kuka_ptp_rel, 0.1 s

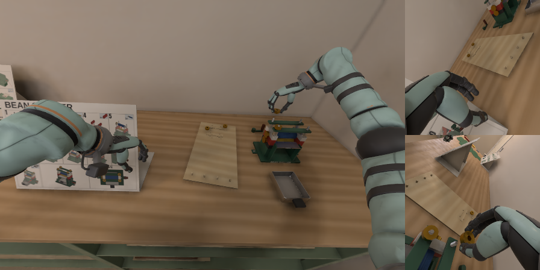R joints 77 73 -31 50 145 -119 -17, 577 -449 217, 0 0 -100, 52 85 0, 18, tips 13 24 104, 20 54 105, 5 55 105. L joints 75 56 -40 125 102 -100 69, 459 84 162, 0 0 -100, -76 65 0, 30, tips 12 -18 105, 20 -61 105, 5 -61 105. Torso joints 203. Base. Camera 176 -24 475, 75 -22 -63, -24 -97 4

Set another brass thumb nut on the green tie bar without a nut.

R: PTP_REL {A1 -0.44, A2 0.09, A3 0.12, A4 0.47, A5 -0.08, A6 0.37, A7 -0.04}
R: GRIP(2.9)
L: PTP_REL {A1 -0.01, A2 -0.05, A3 -0.01, A4 -0.10, A5 -0.02, A6 0.01, A7 -0.07}
L: GRIP(29.9)
